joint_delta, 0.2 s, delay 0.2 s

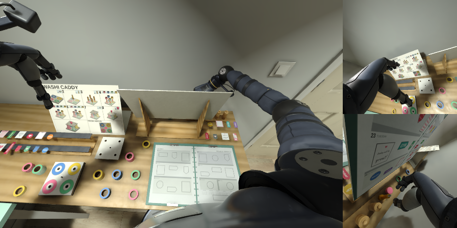R joints 48 52 -51 66 103 -72 -91, 564 -355 145, 14 -1 -99, 7 100 0, 26, tips 15 26 124, 24 67 125, 6 68 125, -10 40 66, -21 39 60. L joints 104 50 -72 122 78 -98 69, 474 173 496, 0 0 -100, -100 0 0, 96, tips 15 12 123, 21 -106 124, 4 -106 125, -13 -107 122, -28 -104 102. Torso joints 842. Base. Head -20 52. Camera 121 -26 726, 58 -21 -79, -34 -94 0

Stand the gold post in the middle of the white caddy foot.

R493492500489496509491501t500500500i500500500m500499500r500500500l500500500 B500500500 E501500
